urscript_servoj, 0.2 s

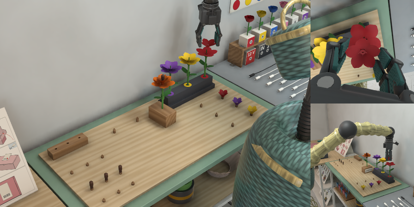R joints 148 46 25 92 -53 -77 56, 746 -462 252, -1 1 -100, -61 -79 0, 63. Torso joints 548. Base. Camera -335 905 1126, 59 -58 -57, -70 -72 0
servoj([2.5912, 0.8069, 0.4345, 1.5992, -0.9172, -1.3445, 0.9785])
rq_move(113)
set_torso([0.548])
set_base([0.000, 0.000, 0.0000])

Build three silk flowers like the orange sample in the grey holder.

servoj([2.5690, 0.8009, 0.4292, 1.5745, -0.9213, -1.3274, 0.9876])
rq_move(126)
set_base([0.000, 0.000, 0.0003])
